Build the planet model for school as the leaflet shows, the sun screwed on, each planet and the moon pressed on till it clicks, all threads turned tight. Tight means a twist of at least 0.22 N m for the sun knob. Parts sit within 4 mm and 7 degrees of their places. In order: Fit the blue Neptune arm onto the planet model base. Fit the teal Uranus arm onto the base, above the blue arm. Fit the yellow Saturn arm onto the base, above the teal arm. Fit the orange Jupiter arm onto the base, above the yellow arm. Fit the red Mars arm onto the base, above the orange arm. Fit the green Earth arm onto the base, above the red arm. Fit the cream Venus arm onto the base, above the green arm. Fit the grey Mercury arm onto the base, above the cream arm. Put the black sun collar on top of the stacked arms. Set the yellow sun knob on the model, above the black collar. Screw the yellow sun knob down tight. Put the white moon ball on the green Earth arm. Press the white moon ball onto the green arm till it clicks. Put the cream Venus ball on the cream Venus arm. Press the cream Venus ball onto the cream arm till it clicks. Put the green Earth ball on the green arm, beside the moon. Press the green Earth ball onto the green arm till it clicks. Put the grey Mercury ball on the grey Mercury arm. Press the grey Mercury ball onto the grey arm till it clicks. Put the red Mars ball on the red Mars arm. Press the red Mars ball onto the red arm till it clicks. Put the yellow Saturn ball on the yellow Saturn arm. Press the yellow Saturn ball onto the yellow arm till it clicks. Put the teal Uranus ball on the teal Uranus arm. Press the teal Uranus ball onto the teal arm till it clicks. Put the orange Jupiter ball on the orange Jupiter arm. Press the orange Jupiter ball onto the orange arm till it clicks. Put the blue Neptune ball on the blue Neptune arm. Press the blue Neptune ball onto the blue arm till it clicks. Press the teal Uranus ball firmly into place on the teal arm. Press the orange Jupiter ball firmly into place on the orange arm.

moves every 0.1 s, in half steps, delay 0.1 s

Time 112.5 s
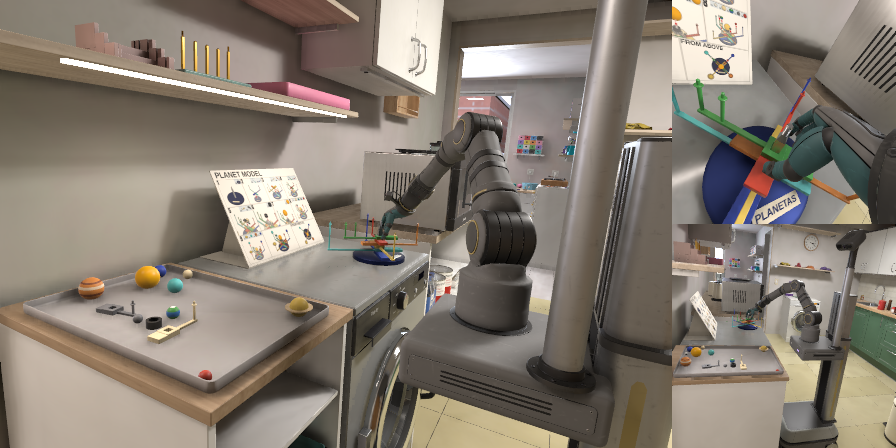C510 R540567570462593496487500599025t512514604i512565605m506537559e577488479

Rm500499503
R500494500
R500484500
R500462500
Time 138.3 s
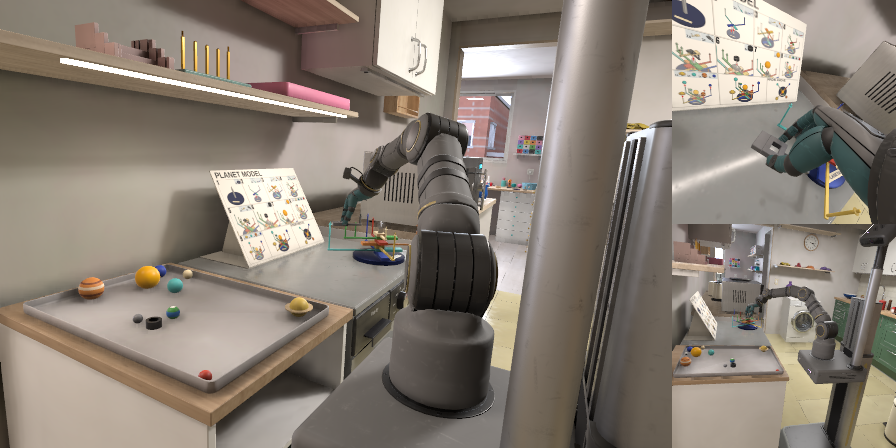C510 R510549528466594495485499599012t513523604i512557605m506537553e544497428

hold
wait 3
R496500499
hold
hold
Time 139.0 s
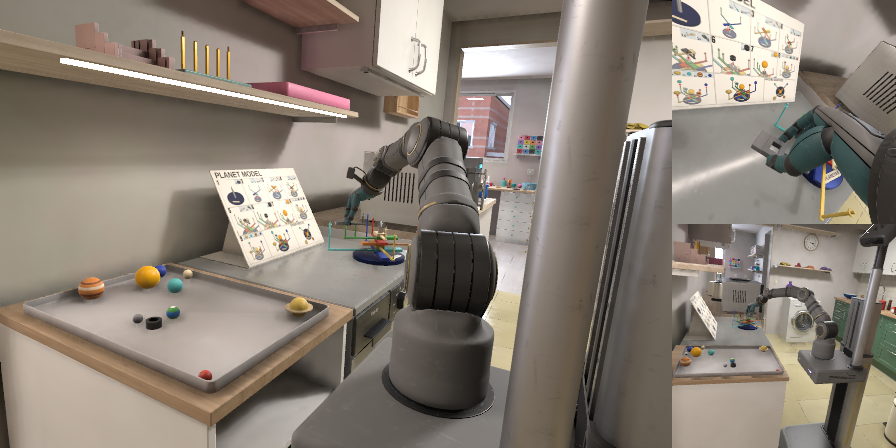C510 R510549529466594496485499599012t513523604i512557605m506537553e544497428

hold
R498498499
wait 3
B499493500
Rt501518494i504480493 B497480500
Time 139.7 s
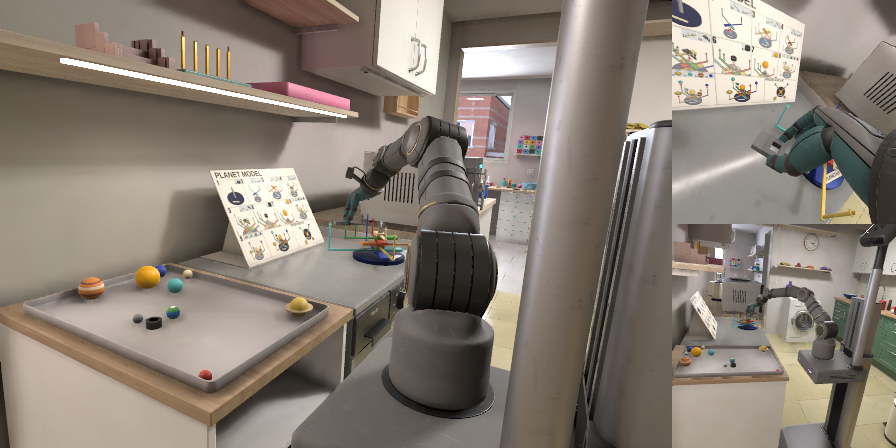C510 R510548529466594496485499599012t513523604i512557605m506537553e544497429

B495465500
B494452500
B492443499
B491438499
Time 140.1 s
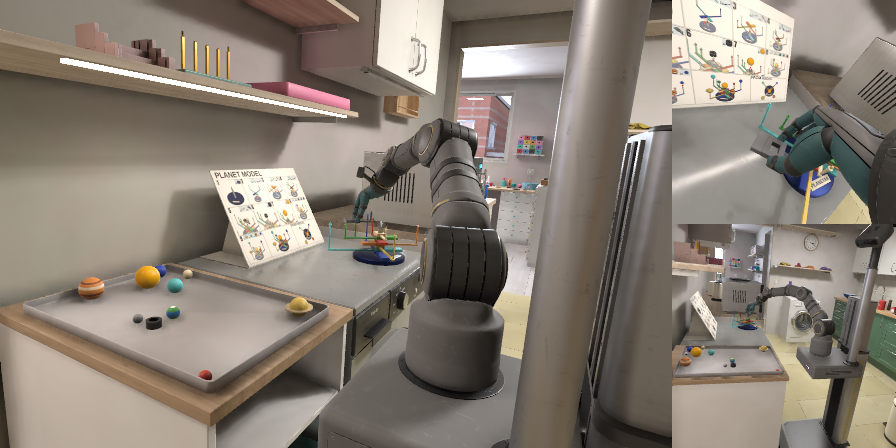C510 R521549544466594496485499599012t511522604i515557605m506537553e555497443

B491438500
R500500500 B492441500
B493448500
Rt504519495i501481494 B495458499
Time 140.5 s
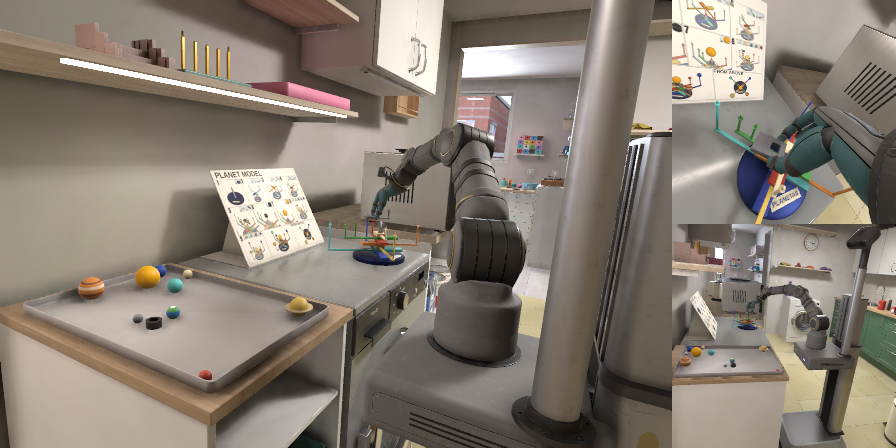C510 R536549564466594496485499599012t511522604i515557605m506537553e569497463

B496472500
B498487500
hold
hold
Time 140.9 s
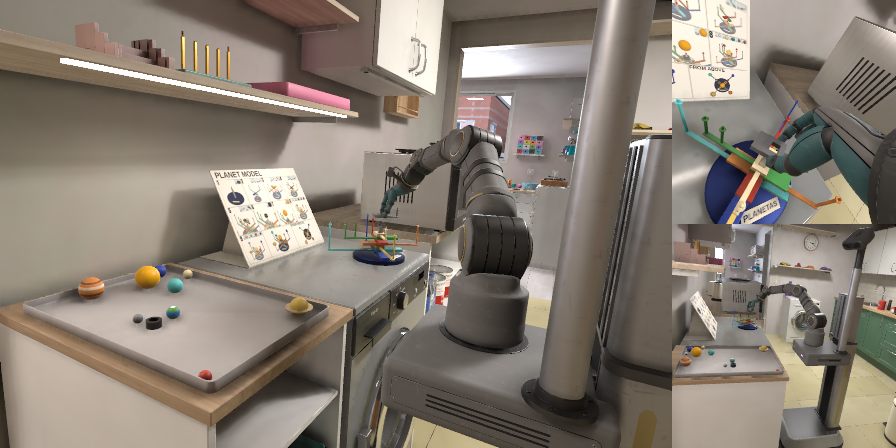C510 R540549569466594496485499599012t513522605i513557606m506537553e574497469

hold
hold
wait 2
R499498502
R499498504
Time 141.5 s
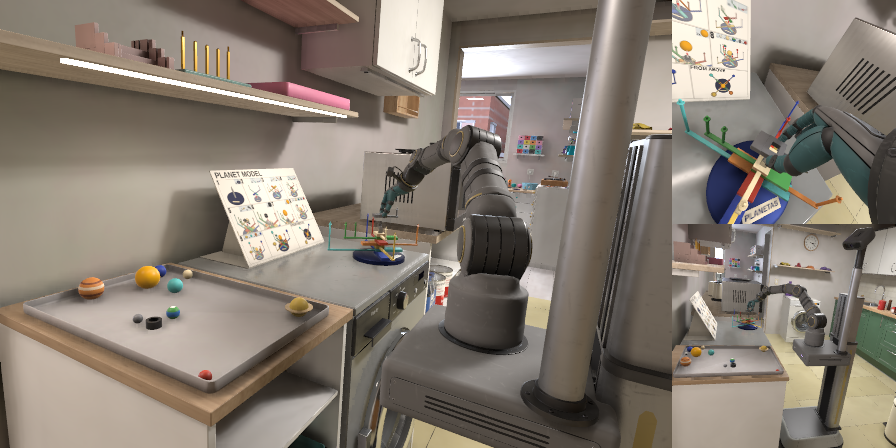C510 R540549569466594496485499599012t513522605i513557606m506537553e574497469

R498498507499498498500
R498500507498498499500
hold
hold
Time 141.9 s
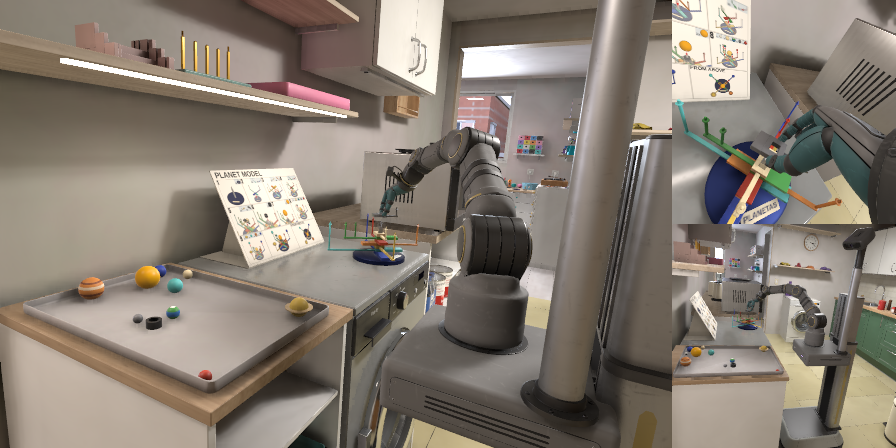C510 R540549570466594495484500599012t513522605i513557606m506537553e573498470

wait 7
R500498500
hold
hold
R501504502t503520494
R501508502500502500500
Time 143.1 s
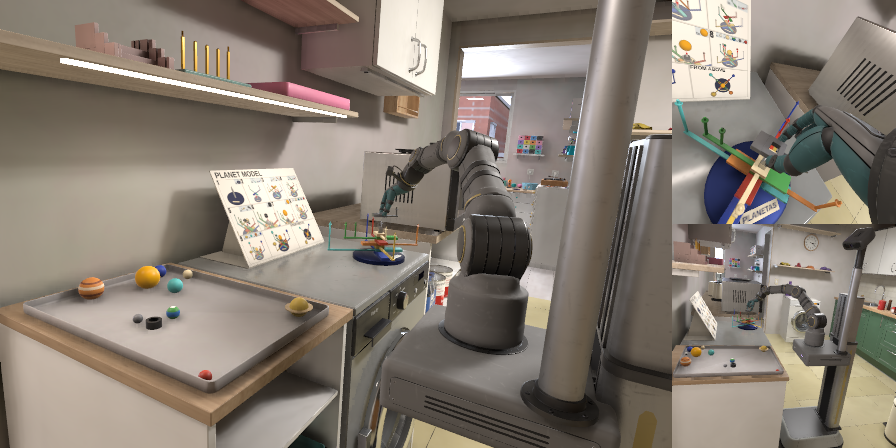C510 R540549571466594494484500599012t513522605i513557606m506537553e573499470

R501518502
R500528500502504499500
R500538500
R500542500
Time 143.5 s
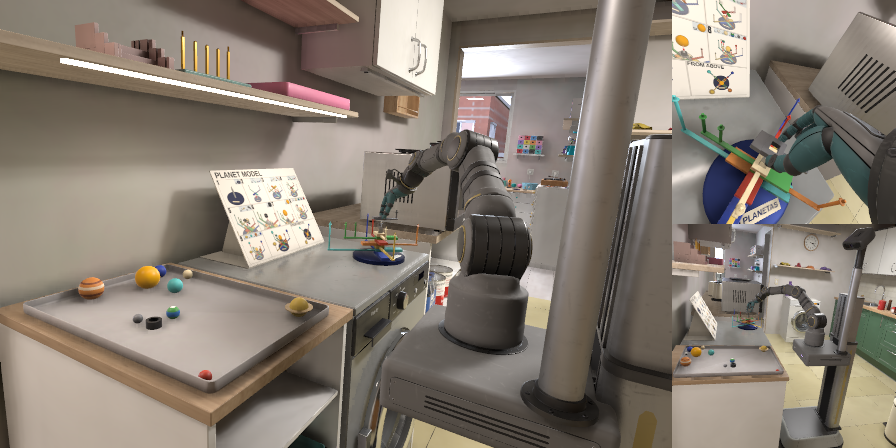C510 R540552571466594495486500599012t514522605i513557606m506537553e573499470

R500546500
R500546500t502515496i501485496
R500538500t500505499i500495499
R498528501t500499500i500501500
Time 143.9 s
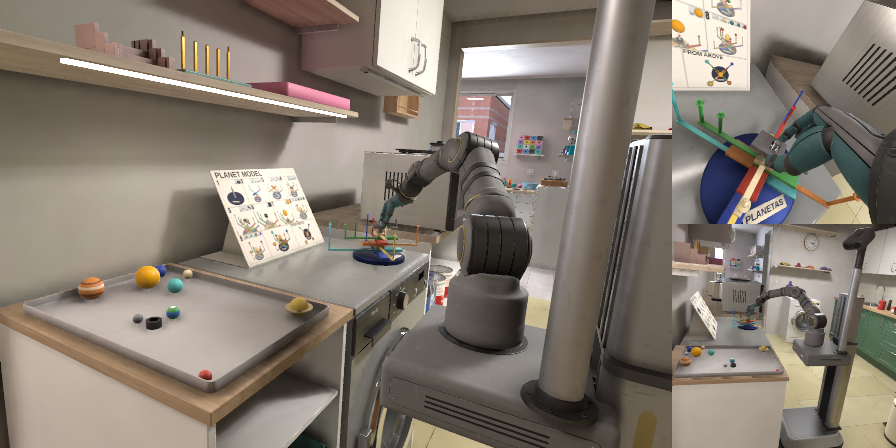C510 R541559571466594496486499599013t514521605i513557606m506537553e574500471

Rt500499500
R498508501t500499500i501502500
Rt500498500i501502500
Rt500494500i501506500m500500501
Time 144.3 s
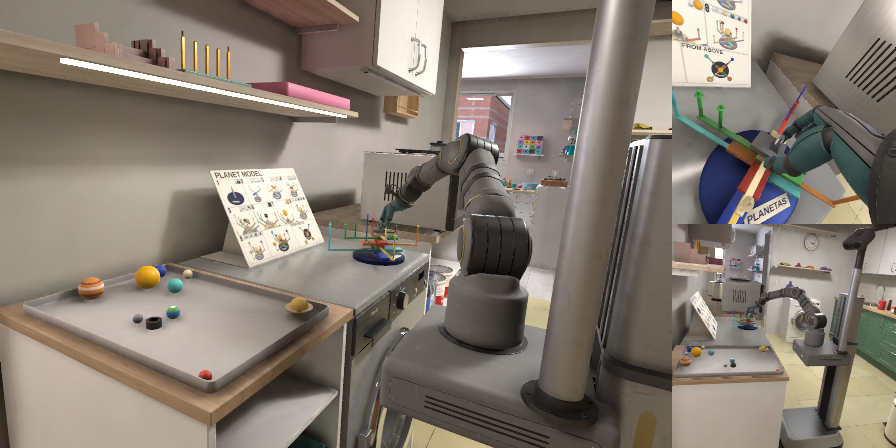C510 R540562571466594496486499599017t514519605i514559606m506537553e574501472

Rt499493500i499506500m500499505
Rm500498506
Rt499498499m500499506
Rm500500505
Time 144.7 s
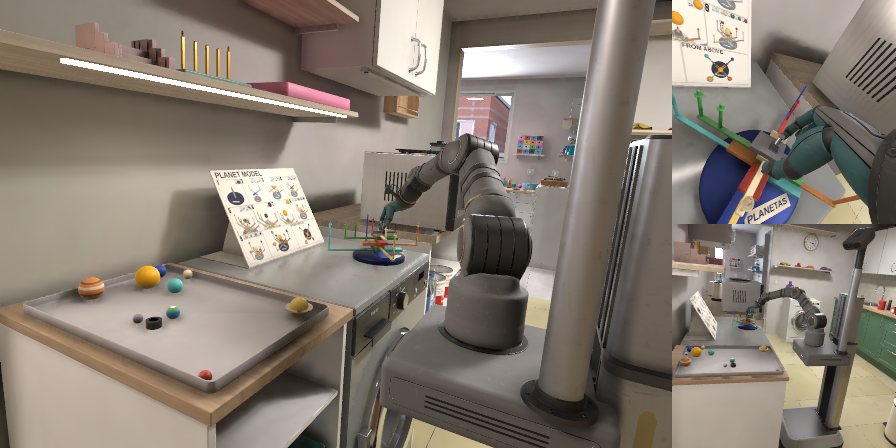C510 R540562571466594496486499599025t513513605i513565606m506536559e574501472

hold
hold
R500490500
R500478500
R497458497
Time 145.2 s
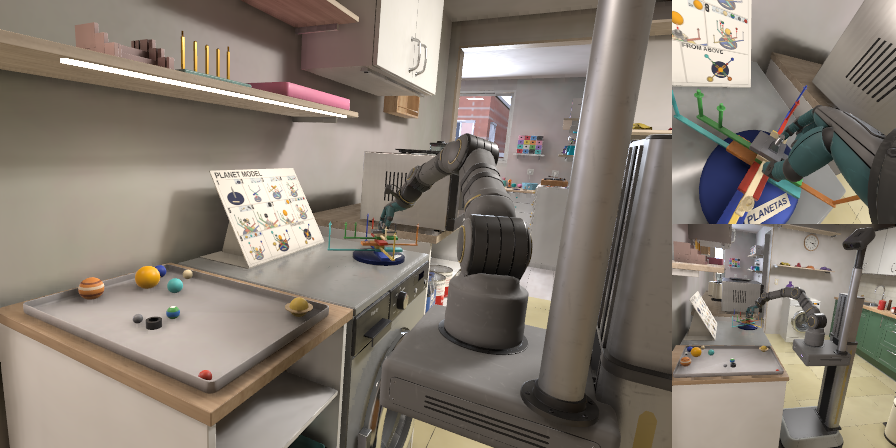C510 R540561571466594496486499599025t513513604i513565606m506536562e574501472

R492442492500498500500
R476434473500490500500
R459434453499484498500t500499500
R434450424499474498500
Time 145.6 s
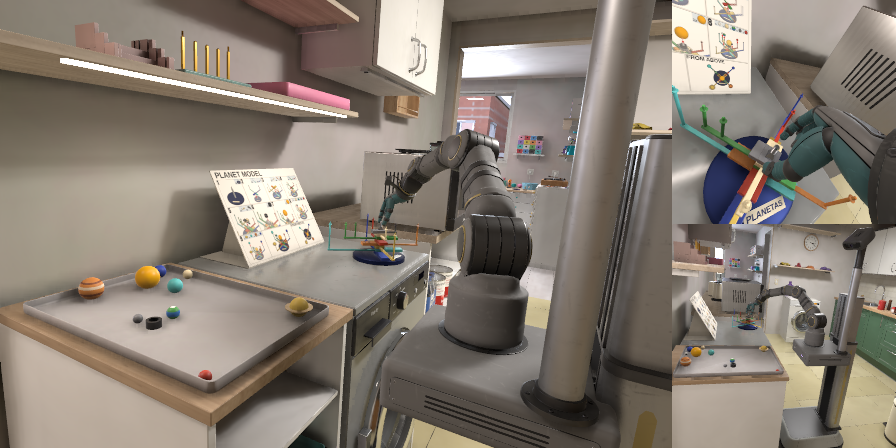C510 R539553569466594495484499599025t513513604i513565606m506536562e573496468

R414468401501464496500
R399484384501458496500
R390494374501454496500
R385498369501454496500
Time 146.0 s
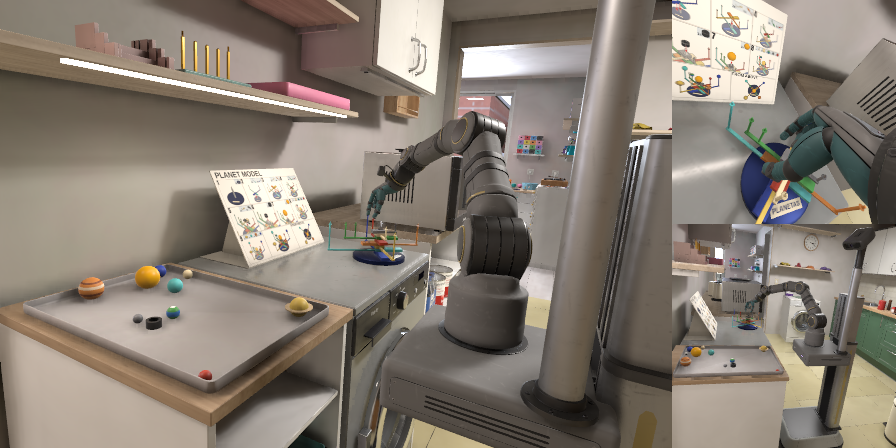C510 R526547554470595490466499594026t513512604i513565606m506536562e572487460

R384498367501452496500
R384498367501452496500
R384498367501452498500
R384500367501452498500
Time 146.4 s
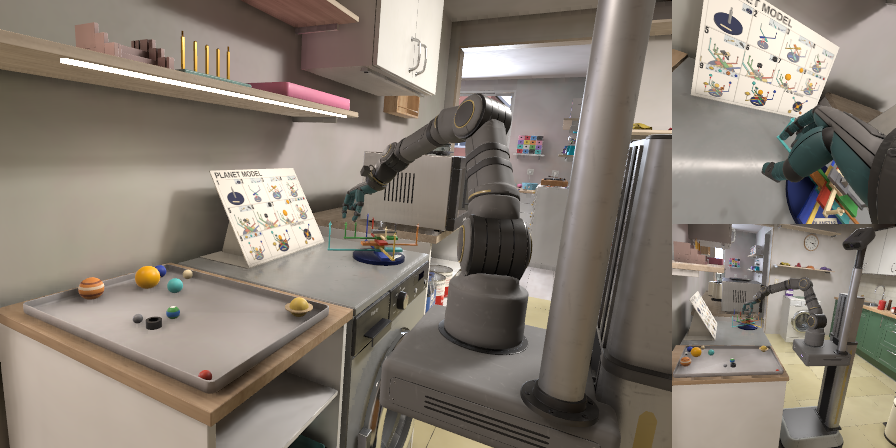C510 R508547533476596484443499582026t513512604i513565606m506536562e569481452

R384500367501454498500
R384500367501454496500e480488478
R386498367501454498500
R386498367501452498500
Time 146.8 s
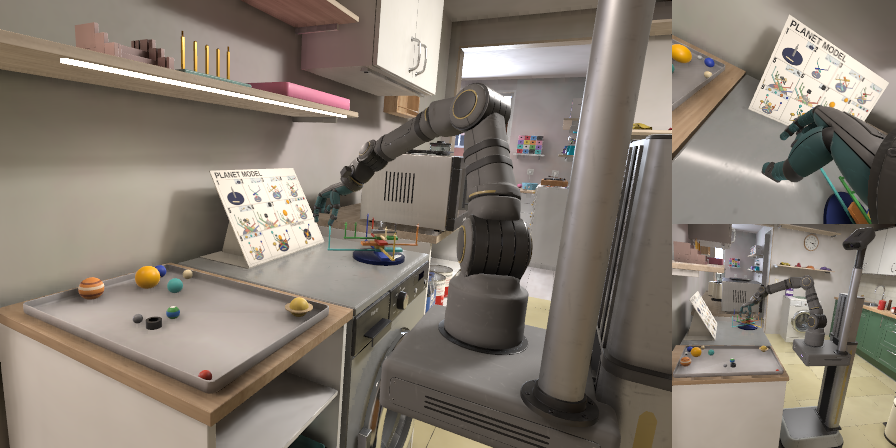C510 R490547511482596480424499565026t513512604i513565606m506536562e566479447

R386498367503452497500
R384498367503452497500
R384500367504454499500
R384498367504454499500
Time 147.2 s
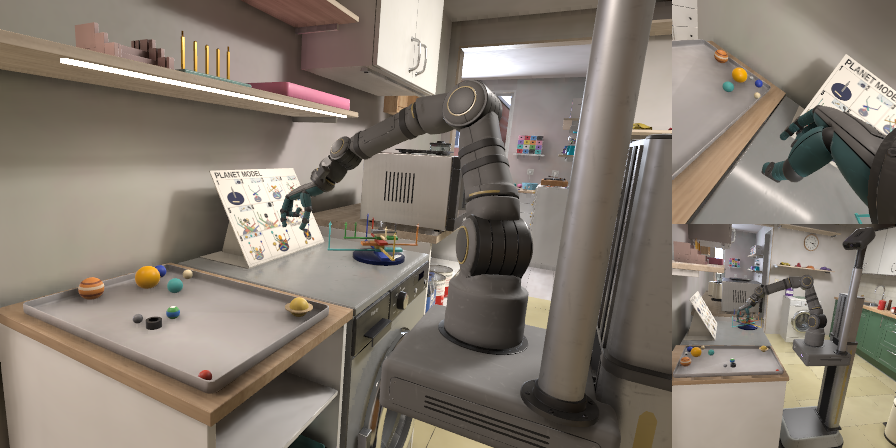C510 R472547490489597478410500543026t513512604i513565606m506536562e560479447

R386498367504454499500
R386498367504452499500
R386500367504452499500
R386500367504454501500
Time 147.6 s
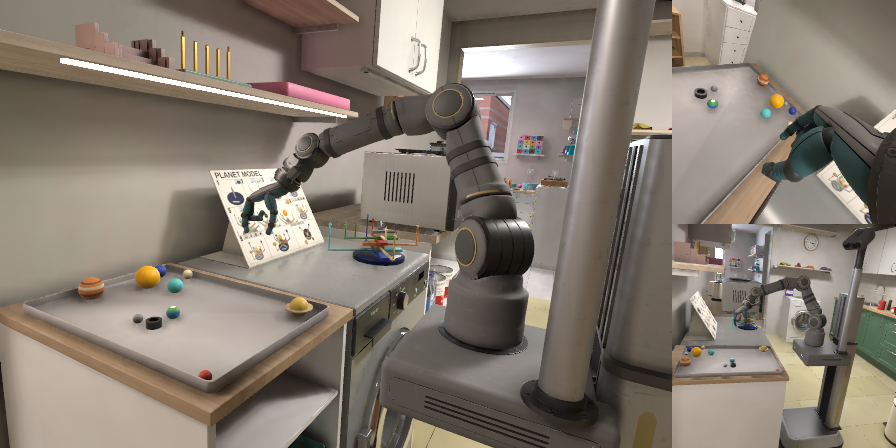C510 R454547469496598478402500519026t513512604i513565606m506536562e550482448

R387504369502454501500
R392518373502456501500
R398538380502458501500
R407566390504462501500
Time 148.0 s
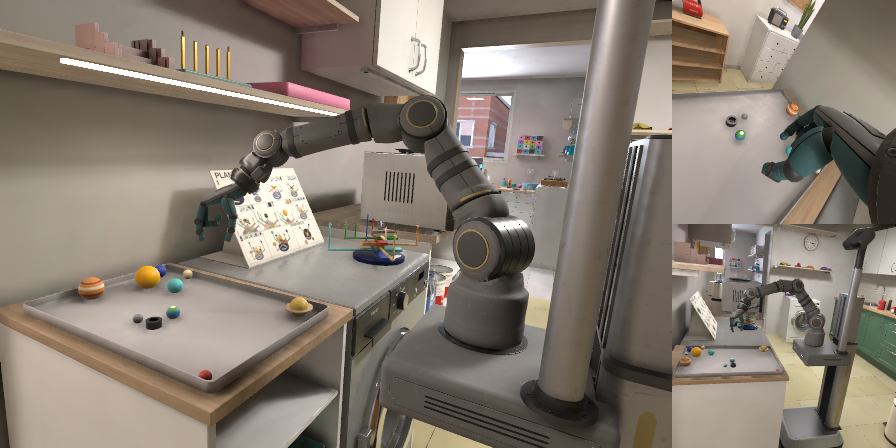C510 R436548448501598480400500494026t513512604i513565606m506536562e535490449

R416588400505466503500
R431600417503472503500
R445600434502478501500
R462580456501486502500
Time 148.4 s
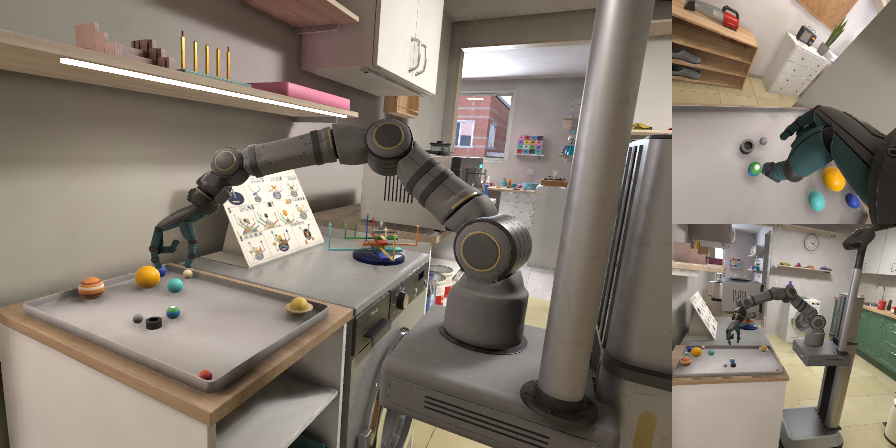C510 R423561433505598482403500475026t513512604i513565606m506536562e521503447

R477558475501492502500
R489534489501496502500
hold
hold
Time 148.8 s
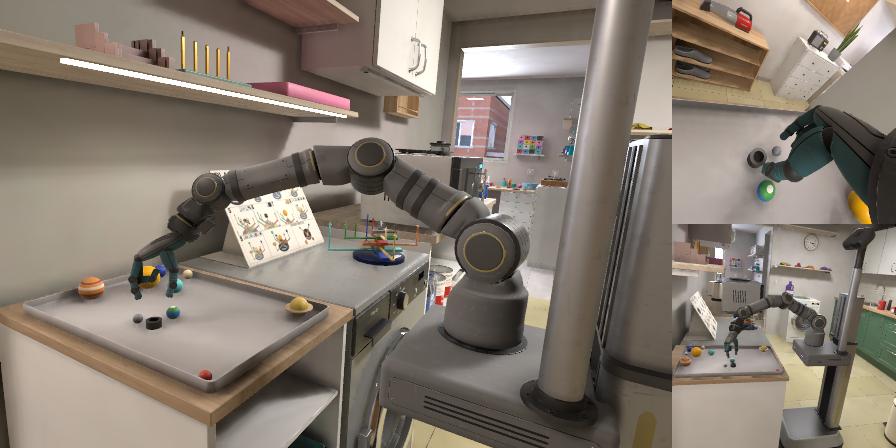C510 R419571428505598483405500470026t513512604i513565606m506536562e517508446

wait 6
R502500501
hold
hold
R502498501
hold
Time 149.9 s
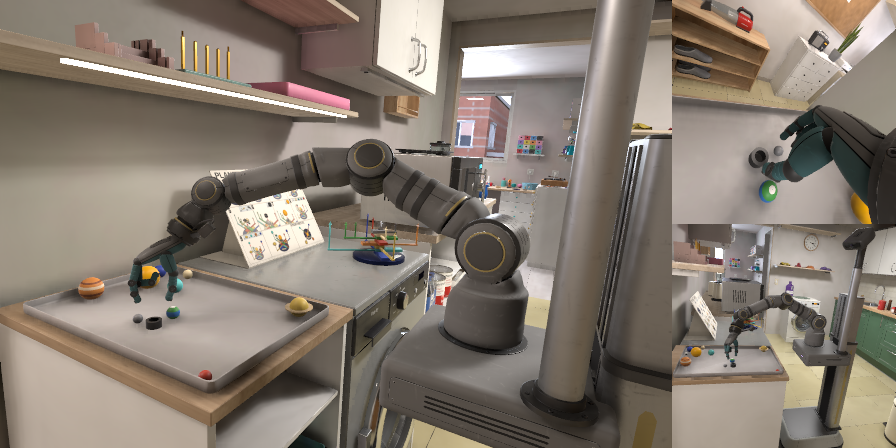C510 R419571428505598483405500470026t513512604i513565606m506536562e517508446

hold
R502506501
R502514499
R503530497
R505540495t500501500i500499499
R505548495t500502500
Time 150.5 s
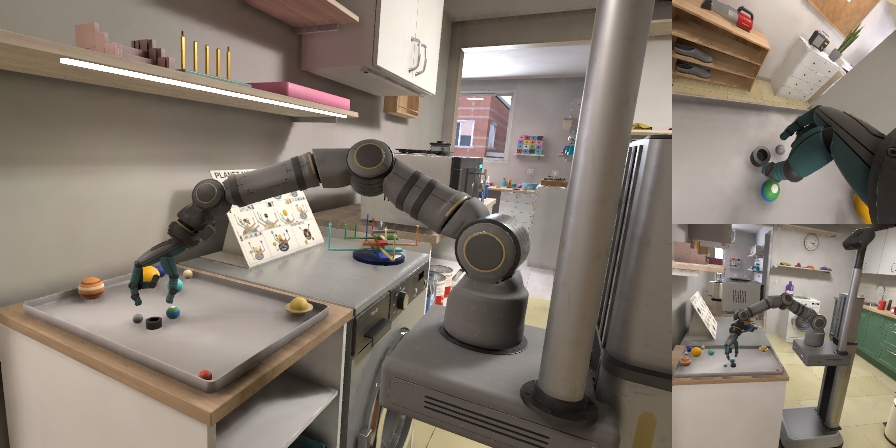C510 R419574428505598483405500470026t513512604i513565606m506536562e517509446

R505546495t500503500i500497500
R503536495t500505500i500496500
R503524497
R501514498t500504500i500495500
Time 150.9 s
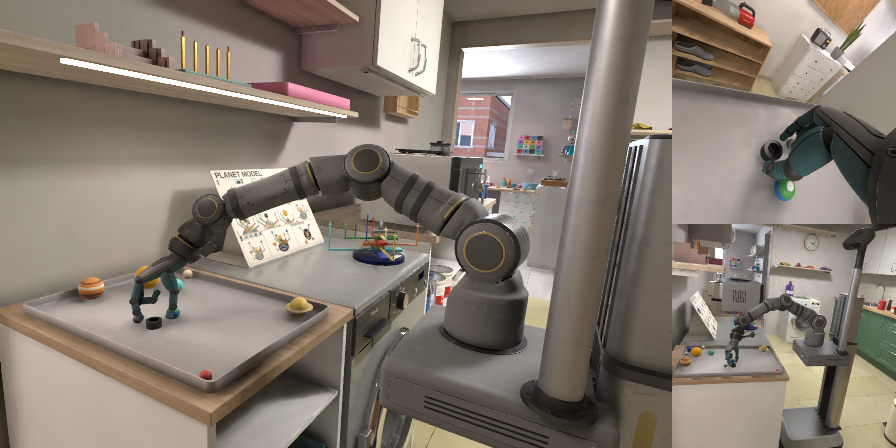C510 R420581427505598483405500470020t513516604i513562605m506536562e516511447

Rt500504500i500496500
Ri500496500
Rt500503500i500496500m499500501
Rt500501500i500496500
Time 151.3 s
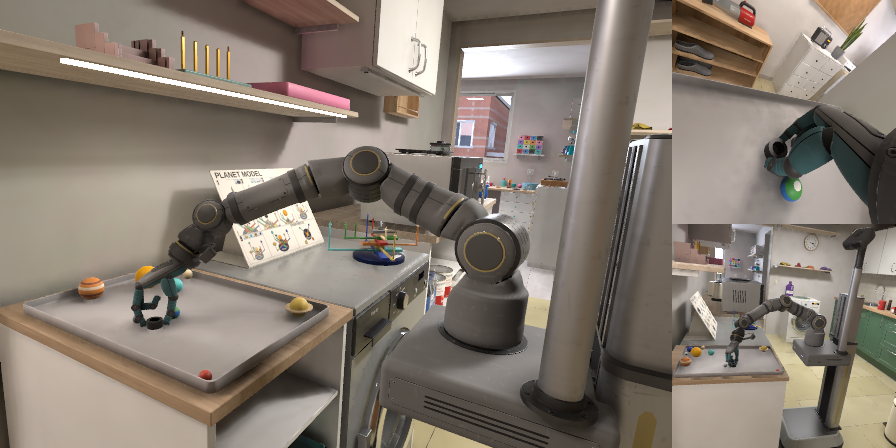C510 R420582426505598483405500470014t513520604i513557605m505536562e516511447

Rt500503499
Rt501510498i502490497m500500498
Rt501517496i502485495m500500497
R501494502500498500500t501517495i502484494
R502484501t501518495i502484495m500500497
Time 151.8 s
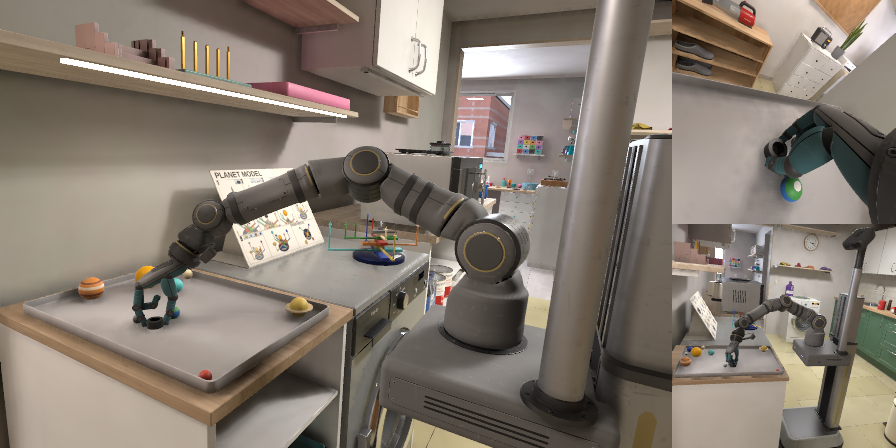C510 R420582426505598483405500470012t513521604i513555605m505536560e516511447

R505468505502500499500
R512450513502504499500m500500497
R525440533500510500500
R546436556500518500500e556438523
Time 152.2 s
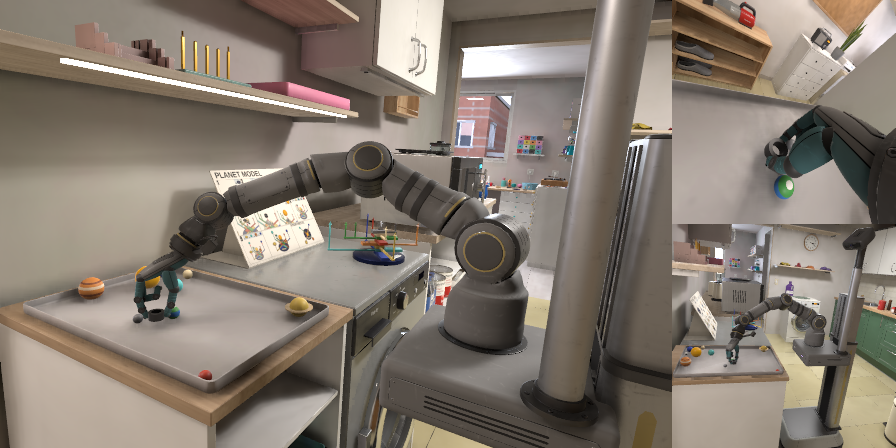C510 R421576428505599484404500471012t513521604i513555605m505536557e518507447

R568442584499528498500m500500497e576428530
R588454607499536498500
R603464624499542498500
R611472632500546500500
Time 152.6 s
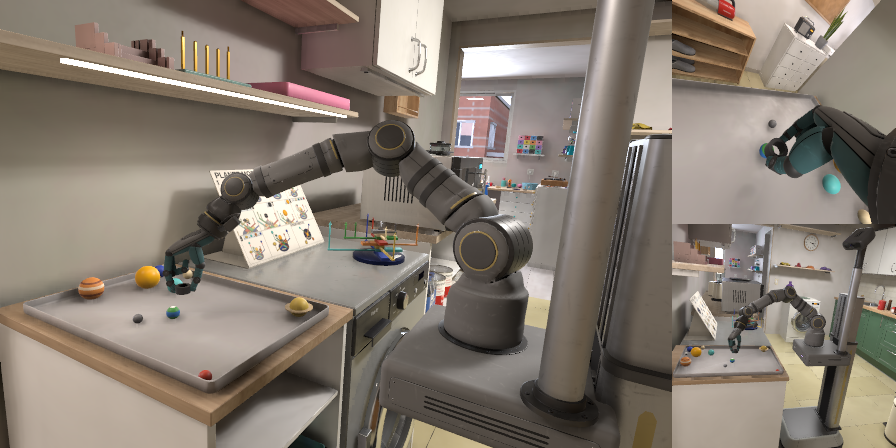C510 R433568443502599483401500488012t513521604i513555605m505536554e532495452

R614474635500548500500m500501499
R614474635500548500500
R612474636499546498500
R613474638499546498500
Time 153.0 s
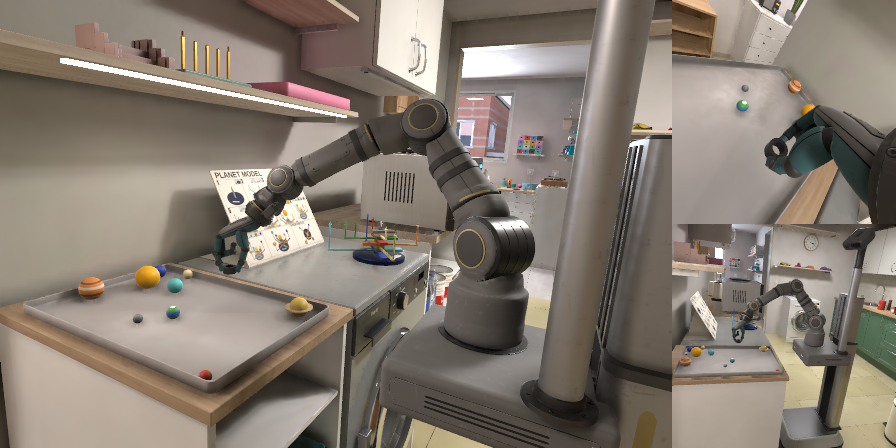C510 R451564464497599483401499514012t513521604i513555605m505537553e547486452

R612476636499546498500
R612476636499546498500
R612476636499548498500
R612476636499548498500
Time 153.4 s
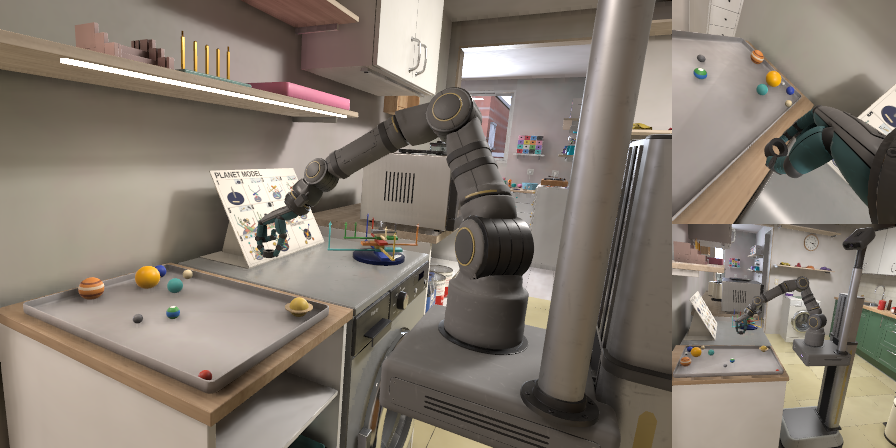C510 R468560486493598484408500539012t513521604i513555605m505537553e558481450

R612474636500548500500
R612474634502546499500
R612474636502546499500
R612474634502546499500
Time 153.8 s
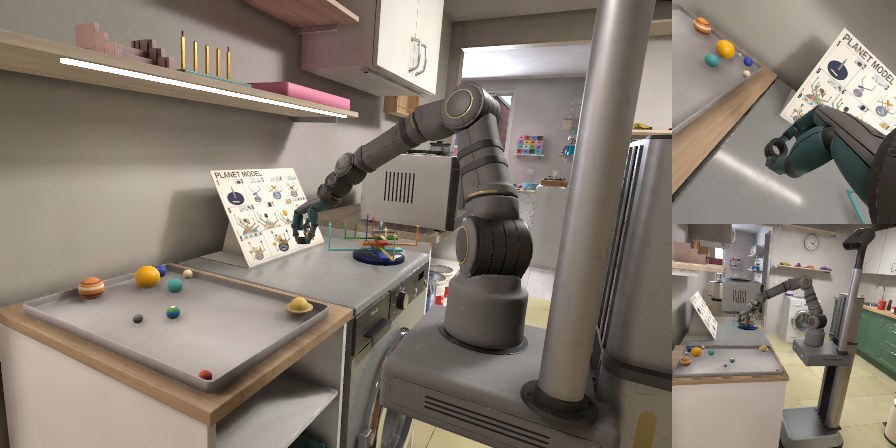C510 R486556507489598486421500561012t513521604i513555605m505537553e564480448

R612474634500546500500
R612474634500548500500
R612474634500548500500
R612474636502548499500
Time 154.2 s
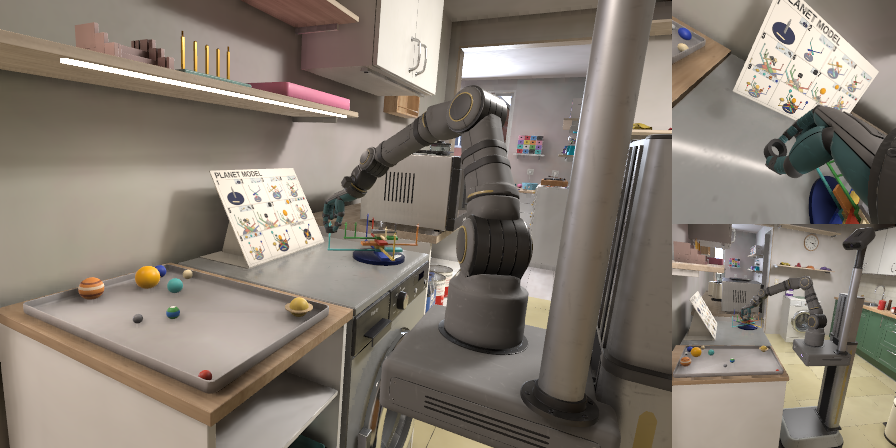C510 R504552528486598489439500579012t513521604i513555605m505537553e567481451

R612476636501546498500
R610474634501546498500e509536549
R609476632499546498500
R609478631500548500500
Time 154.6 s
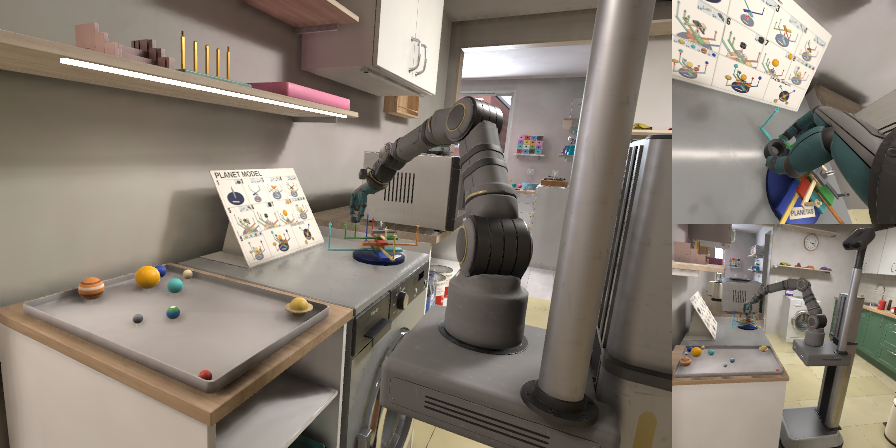C510 R521548550484598493461501592012t513521604i513555605m505537553e568486458

R600486620502544499500
R585494604502538499500
R562502579502528499500
R540508551502518499500
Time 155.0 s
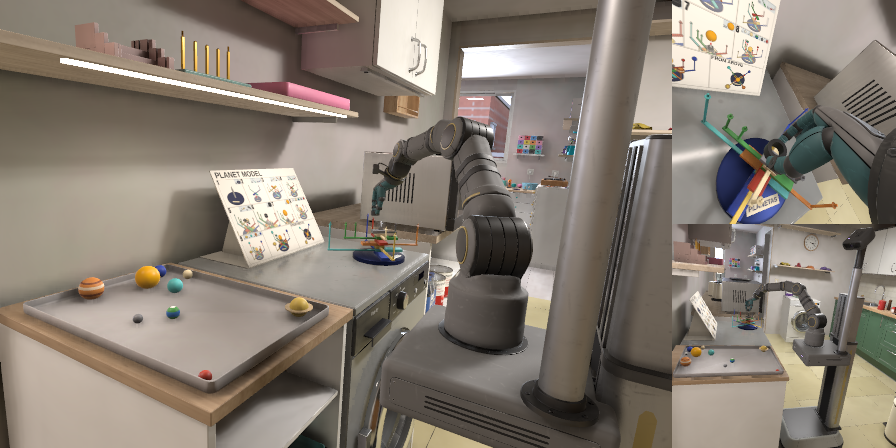C510 R536546568483598496482501598012t513521604i513555605m505537553e568495467

R520510528
R509508512
R503504505502502499500
hold
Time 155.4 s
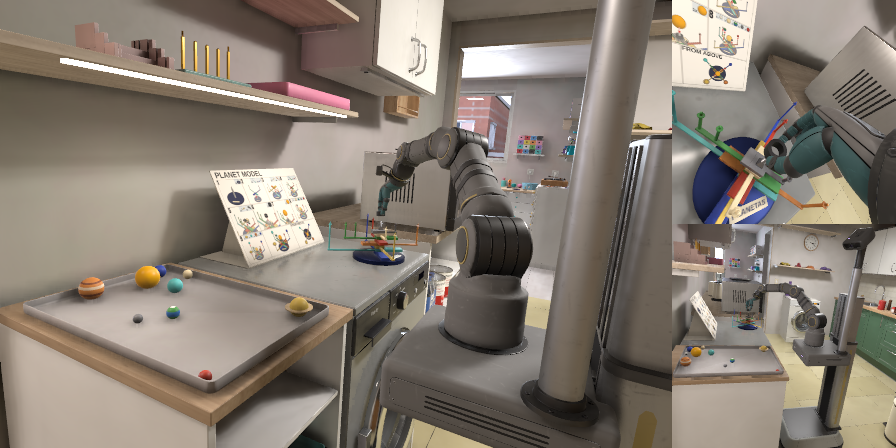C510 R539547571483599498486500599012t513521604i513555605m505537553e567498470

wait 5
R498500499
hold
hold
R498500499
hold
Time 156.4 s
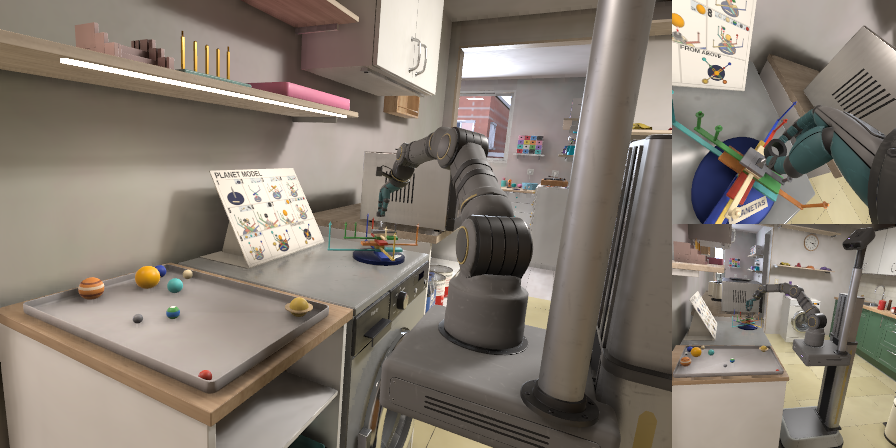C510 R539548571483599498486500599012t513521604i513555605m505537553e567498470

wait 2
R500502500
R501506498
R501514498
R503522497
R502530499
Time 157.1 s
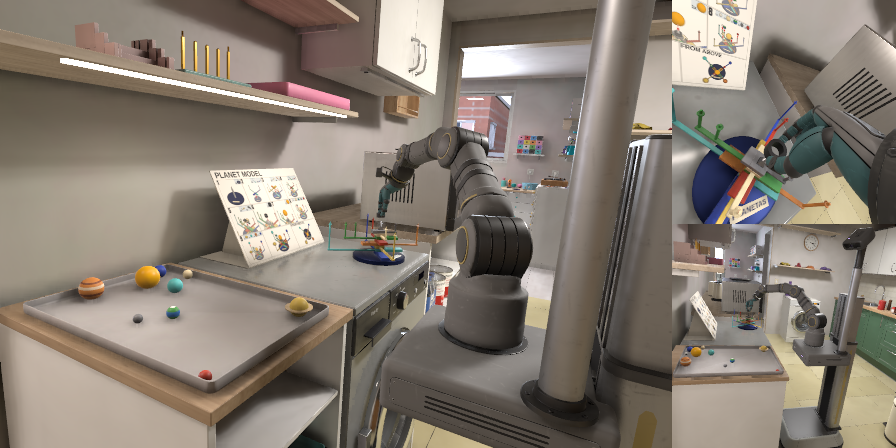C510 R539549571483599498486500599012t513521604i513555605m505537553e568497469

R502534499
R500538500
R499538498t501513497i502487496
R498532499501500502500t501504499i501496499
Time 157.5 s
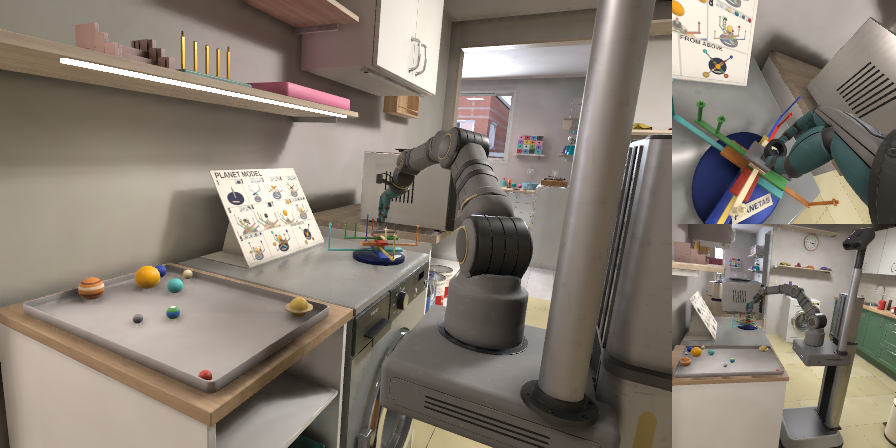C510 R539555571483599498486500599012t513521604i513555605m505537553e568498470

R498524499t500499500i500501500
R498514501t500499500i500501500
Rt500498500i500502500
Rt500498500i500502500
